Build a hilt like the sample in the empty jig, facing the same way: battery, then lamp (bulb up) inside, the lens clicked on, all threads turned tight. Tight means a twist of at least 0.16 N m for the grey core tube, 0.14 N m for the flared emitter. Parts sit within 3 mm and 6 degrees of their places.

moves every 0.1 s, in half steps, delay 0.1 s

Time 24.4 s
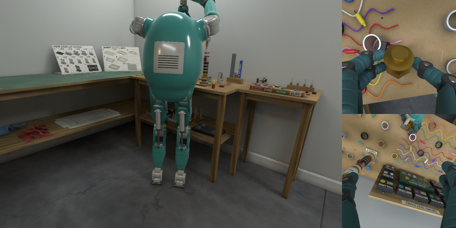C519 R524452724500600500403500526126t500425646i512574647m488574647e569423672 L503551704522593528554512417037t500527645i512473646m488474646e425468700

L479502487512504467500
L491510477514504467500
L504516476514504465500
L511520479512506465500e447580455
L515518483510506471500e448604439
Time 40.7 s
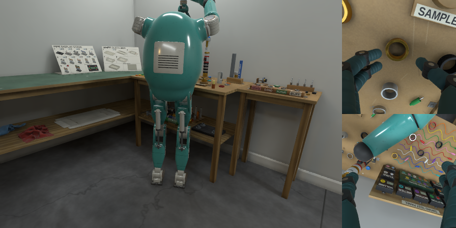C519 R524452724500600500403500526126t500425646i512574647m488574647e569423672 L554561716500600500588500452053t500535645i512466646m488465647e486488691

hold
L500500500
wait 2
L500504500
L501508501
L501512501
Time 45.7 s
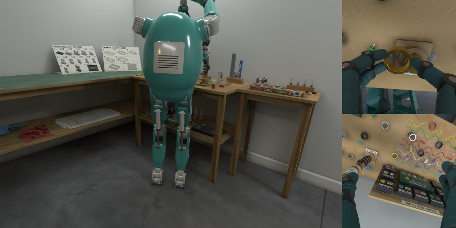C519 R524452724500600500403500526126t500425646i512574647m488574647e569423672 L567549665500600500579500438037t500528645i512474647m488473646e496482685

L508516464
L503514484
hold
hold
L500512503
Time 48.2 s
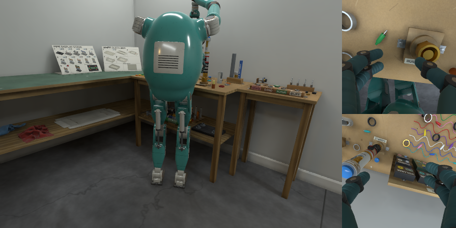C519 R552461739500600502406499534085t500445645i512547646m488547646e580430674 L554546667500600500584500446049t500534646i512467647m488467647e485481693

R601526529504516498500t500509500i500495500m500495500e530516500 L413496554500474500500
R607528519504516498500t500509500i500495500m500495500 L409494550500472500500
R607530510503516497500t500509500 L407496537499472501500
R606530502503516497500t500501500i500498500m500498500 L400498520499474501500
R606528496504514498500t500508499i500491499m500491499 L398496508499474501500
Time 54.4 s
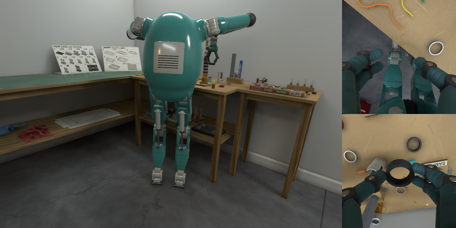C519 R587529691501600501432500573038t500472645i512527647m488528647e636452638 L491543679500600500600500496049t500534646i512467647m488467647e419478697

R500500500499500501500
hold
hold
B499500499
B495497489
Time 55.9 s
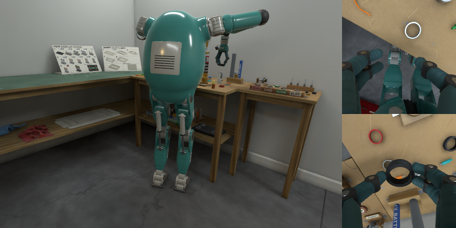C519 R603529665500600500445500583038t500472645i512527647m488528647e643452604 L507543669500600499598500479049t500534646i512467647m488467647e439478698

hold
hold
R479510496500498500500
R457518489501492498500
R435530482503482495500
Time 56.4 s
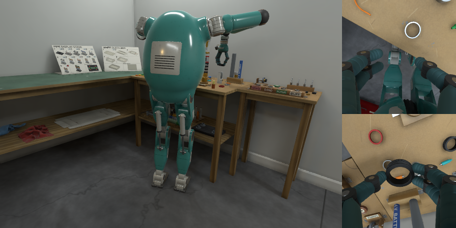C519 R602530664500600500445500583038t500472645i512527647m488528647e643452605 L507543669500600500598500479049t500534646i512467647m488467647e439478698

R419536479505474492500
R408542476508470491500
R406542475510468492500
R414546475509468494500
R424548477506472494500e461536572
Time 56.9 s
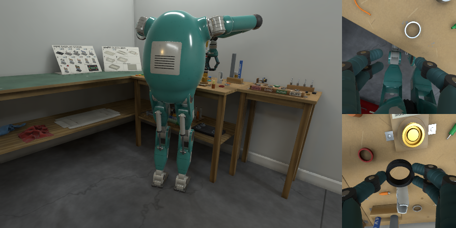C519 R581539658506600507427500568038t500472645i512527647m488528647e639458619 L507543669500600500598500479049t500534646i512467647m488467647e439478698

R449544486505482496500
R471538493503490499500
R491524496
hold
R502500501500500500500
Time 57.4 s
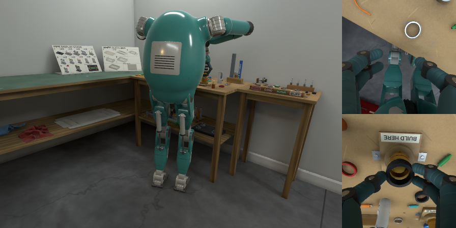C519 R568550655508599511417500556038t500472645i512527647m488528647e632467631 L507543669500600500598500479049t500534646i512467647m488467647e439478698

R500500500
hold
R502502501498500503500
R505506503496500507500
R505510503496500507500
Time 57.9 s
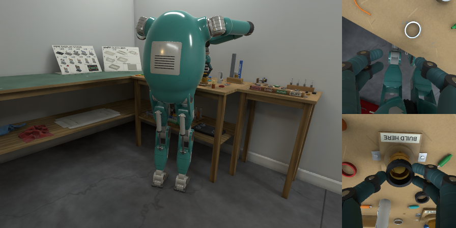C519 R569550655506599510417499556038t500472645i512527647m488528647e632467630 L507543669500600500598500479049t500534646i512467647m488467647e439478698

R503512502497500505500t500506499i500495499m500494498
R502508501t500502500i500498500m500498500
Rt500499500i500501500m500501500
Rt500498500i500502500m500502500
Rt500497500i500504500m500504500
Rt500496500i500504500m500504500
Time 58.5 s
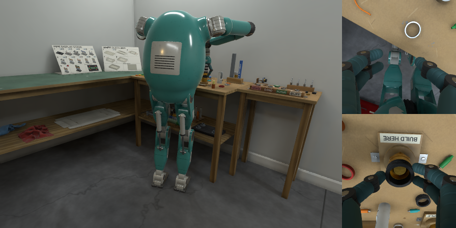C519 R569552656503600508418498557042t500470645i512528647m488529647e634468629 L507543668500600500598500479049t500534646i512467647m488467647e439478698

Ri500504500
hold
R500496500 L502502501
R500478500t500499500 L508512505
R503458502 L518526512
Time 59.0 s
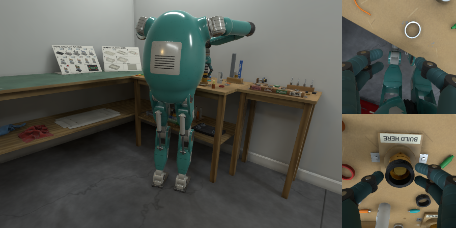C519 R569552656503600508418498556049t500467645i512533647m488533647e634468629 L507543669500600500598500479049t500534646i512467647m488467647e439478698

R521456504499498502500 L530542519500502500500
R546468506499492502500 L538554522500504500500
R576490508497482501500 L538562522502504501500
R598508513494474501500 L534562522503504499500
R608518513493470503500 L520552513
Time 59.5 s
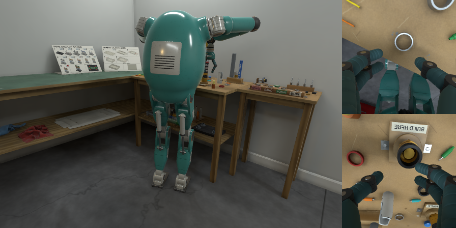C519 R579544657502600508414498551050t500466645i512533647m488533647e639460619 L515555674499600500597500477049t500534646i512467647m488467647e446486698

R610520514494468501500e522488436 L508536505
R610522514494466498500e514492452 L502518501
R607526514494466498500e511500464
R593544510496468500500e507512481 L500500500500500500500
R574558507496472500500 L500500500
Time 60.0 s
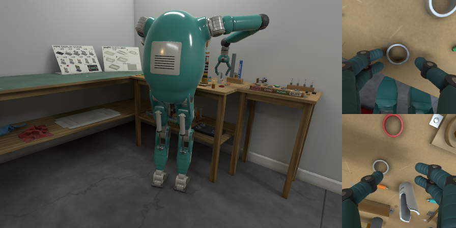C519 R608549661500600502403499524050t500466645i512533647m488533647e645459603 L518563675500600500597500476049t500534646i512467647m488467647e448491697

R543556507498482499500
R518550502498490499500
R504530500
hold
hold
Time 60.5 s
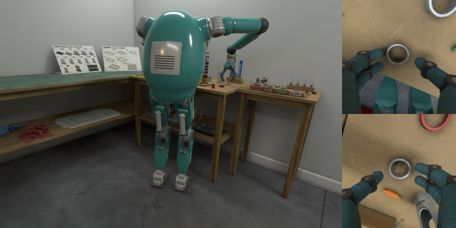C519 R618562662500600499400500510050t500466645i512533647m488533647e645464604 L518563675500600500597500476049t500534646i512467647m488467647e449491697

hold
L499514502
R500500500 L499526502
L497530501
L497526501
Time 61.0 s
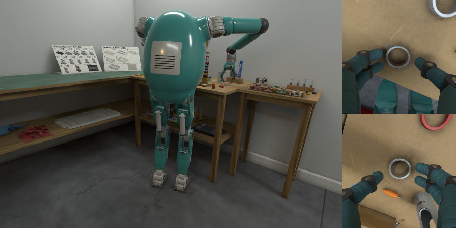C519 R618562662500600500400500510050t500466645i512533647m488533647e645464604 L518567676500600500597500476049t500534646i512467647m488467647e448492697

L500516500
hold
hold
Lt500496500i500504500m500504500
Lt500495500i500505500m500508500
Li500505500m500505500
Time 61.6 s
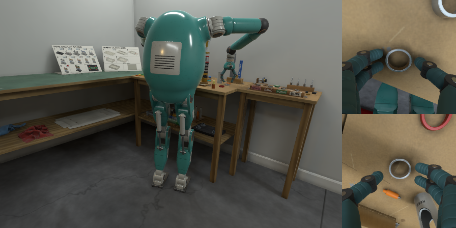C519 R618562662500600500400500510050t500466645i512533647m488533647e645464604 L517569676500600500597500476048t500533646i512468647m488468646e448494696

Lt500495500i500505500m500505500
Lt500495500i500505500m500505500
Lt500495500i500505500
Lt500499500i500501500m500501500
Lt500496499i500503500m500502500
Lt500492498i500505499m500504499
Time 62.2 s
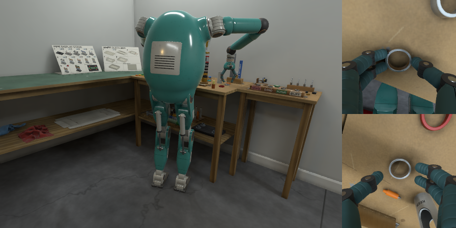C519 R618562662500600500400500510050t500466645i512533647m488533647e645464604 L518569676500600500597500476036t500527646i512474647m488474646e448494696

Lt500490497i500506498m500506498
L500500500i500506498
L501480498i500507498m500507499
L507454497500502500500
L527432491500508500500
L548428481500514500500
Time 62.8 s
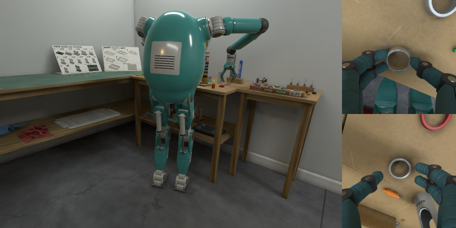C519 R618562662500600500400500510050t500466645i512533647m488533647e645464604 L518563675500600500597500475034t500526645i512475646m488475646e449492697

L573438471499520502500
L589454465499522502500
L599466461500524500500
L600472460500524500500
L600472460500524500500
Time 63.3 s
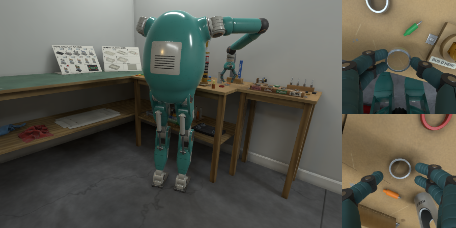C519 R618562662500600500400500510050t500466645i512533647m488533647e645464604 L540549667500600500590500457034t500526645i512475646m488475647e470485697

L599472461500522500500
L596478462500520500500
L590486463500518500500
L567502474499512497500
L539516484
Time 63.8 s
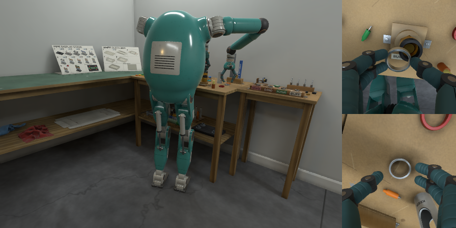C519 R618562662500600500400500510050t500466645i512533647m488533647e645464604 L566544657499600500580501441034t500526645i512475646m488475647e497481687

L515516495
hold
hold
L500500500
L500502500
L499508497
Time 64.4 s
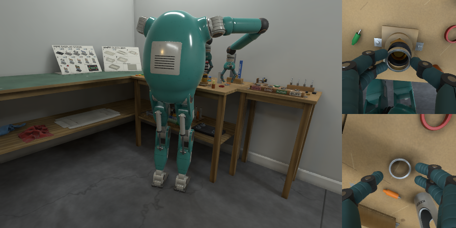C519 R618562662500600500400500510050t500466645i512533647m488533647e645464604 L569546656500600500580500440034t500526645i512475646m488475647e501482685

L499516494
L499518494
L498514499t500494499i500505499m500505499
L500508500t500498500i500502500m500502500
Lt500501500i500499500m500499500
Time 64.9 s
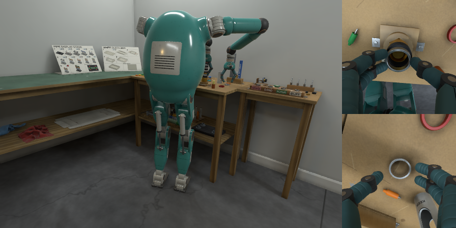C519 R618562662500600500400500510050t500466645i512533647m488533647e645464604 L569550655500600500580500440034t500526645i512475646m488475647e501484684

Lt500502500i500498500m500498500
Lt500503500i500496500m500496500
Lt500503500i500496500m500496500
hold
Lt500502500i500498500m500498500
L500496500
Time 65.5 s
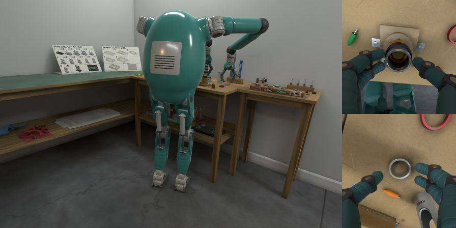C519 R618562662500600500400500510050t500466645i512533647m488533647e645464604 L569550655500600500580500440043t500530645i512470647m488470647e501484684

L500478500t500501500
L501460506t500501500
L504466527
L506484549t500504500i500496500m500496500
L511508576499502502500t500504500
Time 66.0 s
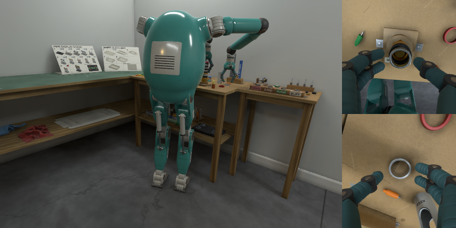C519 R618562662500600500400500510050t500466645i512533647m488533647e645464604 L569544659500600500580499440045t500532645i512469647m488469647e501481685

L517528596i500496500m500496500
L517540603t500502500
L517542603
L516546601503502499500
L514550592
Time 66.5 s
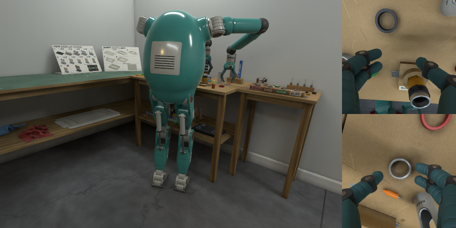C519 R618562662500600500400500510050t500466645i512533647m488533647e645464604 L573552684500600499579500439053t500536645i512465646m488465647e500483685

L510548566
L505542537
L503526514
hold
hold
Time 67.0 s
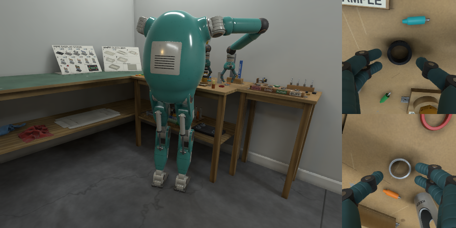C519 R618562662500600500400500510050t500466645i512533647m488533647e645464604 L575562697500600500579500439053t500536645i512465646m488465647e505488680

hold
L500516500
L503530499
L503534499
L503530499
L500518500
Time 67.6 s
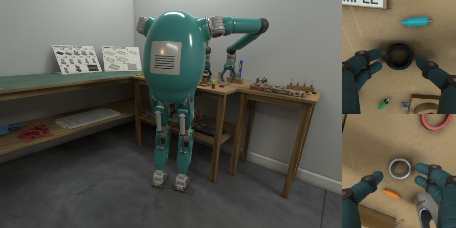C519 R618562662500600500400500510050t500466645i512533647m488533647e645464604 L576566697500600500579500439053t500536645i512465646m488465647e506490678

hold
L501500498
Lt500496500i500504500m500504500
Lt500495500i500505500m500505500
L500500500t500495500i500505500m500505500
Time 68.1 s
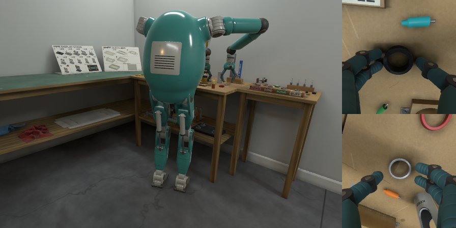C519 R618562662500600500400500510050t500466645i512533647m488533647e645464604 L576569697500600500579500439050t500534645i512467647m488467647e506492677

Lt500495500i500505500m500505500
Lt500495500i500505500m500505500
Lt500499500i500501500m500501500
Lt500496499i500503499m500503499
Lt500492498i500505499m500506499
L500496500t500491498i500506499
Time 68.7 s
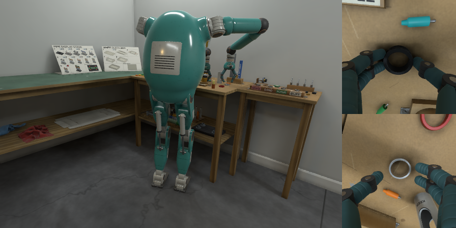C519 R618562662500600500400500510050t500466645i512533647m488533647e645464604 L576569697500600500579500439041t500529645i512472646m488471647e506492678

L500476500t500491498i500507499m500508499
L499452494t500491498m500508498
L495428475
L492420450
L488428426
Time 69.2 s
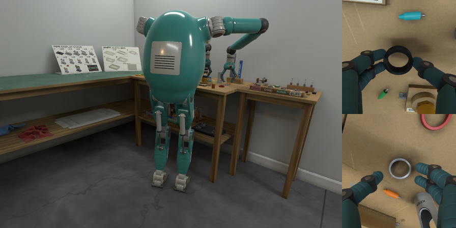C519 R618562662500600500400500510050t500466645i512533647m488533647e645464604 L575557693500600501579500439039t500528645i512473647m488472647e504487681

L485446409
L484456399
L483460397
L483466401499498502500e504494498
L485474409
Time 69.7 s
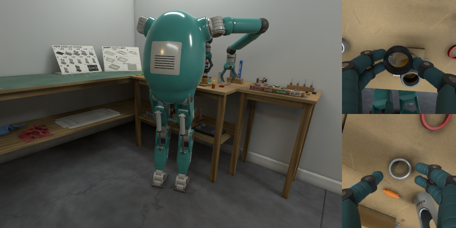C519 R618562662500600500400500510050t500466645i512533647m488533647e645464604 L571544668500600501579500439039t500528645i512473647m488472647e500479686

L490494434
L494512461
L498516484498500499500
hold
hold
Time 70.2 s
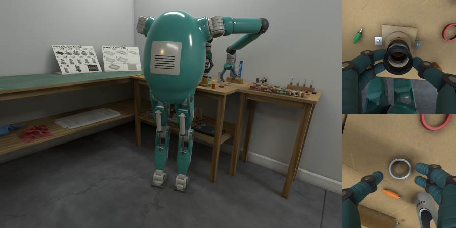C519 R618562662500600500400500510050t500466645i512533647m488533647e645464604 L569543655500600500580500439039t500528645i512473647m488472647e501480684

hold
L499508502
L497514501
L498516499
L498514499t500493499i500505499m500506499
L500510500t500498500i500502500m500502500
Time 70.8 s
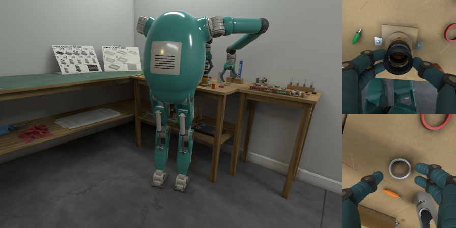C519 R618562662500600500400500510050t500466645i512533647m488533647e645464604 L569546655500600500580500439039t500528645i512473647m488472647e501482685

Lt500501500i500499500m500499500
L500500500t500502500i500498500m500498500
Lt500503500i500496500m500496500
Lt500504500i500496500m500496500
hold
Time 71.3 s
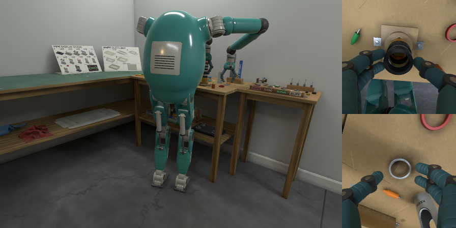C519 R618562662500600500400500510050t500466645i512533647m488533647e645464604 L569547655500600500580500439045t500532646i512470647m488469647e501482684

Li500498500
L500496500
L500480500
L499462502
L489460514
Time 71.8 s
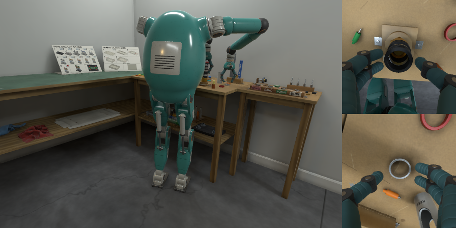C519 R618562662500600500400500510050t500466645i512533647m488533647e645464604 L569544655500600500579500439050t500534646i512468647m488467647e501481685

L475470531500498500500t500502500i500497500m500498500
L457486556499494502500
L441498576499490502500i500498500
L433508585500486500500
L432512587500482500500
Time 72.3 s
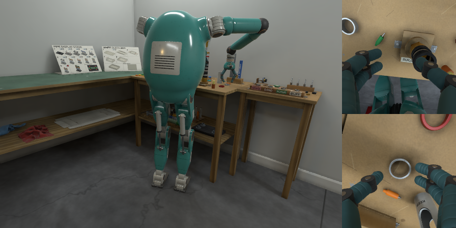C519 R618562662500600500400500510050t500466645i512533647m488533647e645464604 L558539669500600500583500444053t500536646i512465647m488466647e491478691

L432516587500480500500
L432518587500480500500
L432518587500478500500
L432518587500478500500
L432518587500478500500
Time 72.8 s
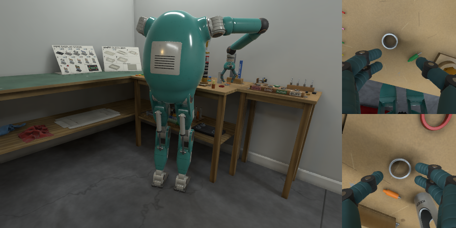C519 R618562662500600500400500510050t500466645i512533647m488533647e645464604 L540544692501600500592499461053t500536646i512465647m488466647e468479698

L432518587501478503500
L435518586502480501500
L432518587500480500500
L430518586500478500500
L433518585500478500500
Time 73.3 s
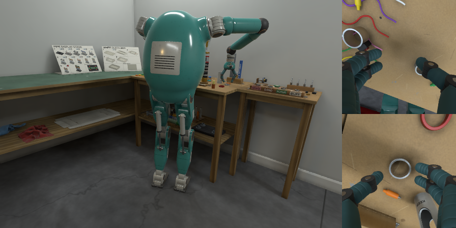C519 R618562662500600500400500510050t500466645i512533647m488533647e645464604 L521548715500600500598500479053t500536646i512465647m488466647e451480699

L433518585500478500500
L433518585500478500500
L433520585502480501500
L431522584502482501500
L434526581500484500500
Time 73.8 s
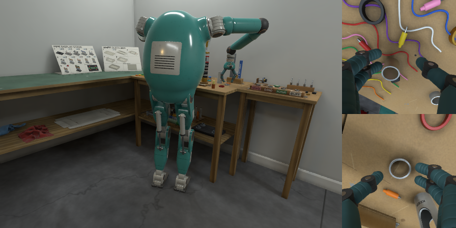C519 R618562662500600500400500510050t500466645i512533647m488533647e645464604 L503554738500600500600500499053t500536646i512465647m488466647e443482698

L439530577500488500500
L456532557
L473530535502498501500
L487518516
L497506505
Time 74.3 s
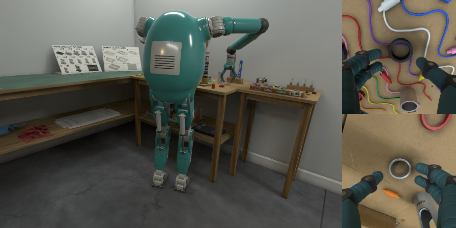C519 R618562662500600500400500510050t500466645i512533647m488533647e645464604 L491561753500600499600500506053t500536646i512465647m488466647e445486698

hold
hold
hold
R500506500
R500510500
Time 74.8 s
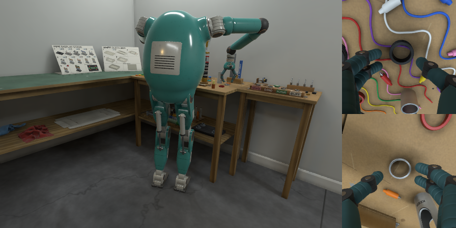C519 R618562662500600500400500510050t500466645i512533647m488533647e645464604 L491562754500600500600500506053t500536646i512465647m488466647e445486698

R500512500
R500510500
R500510500
R500510500
R499510502
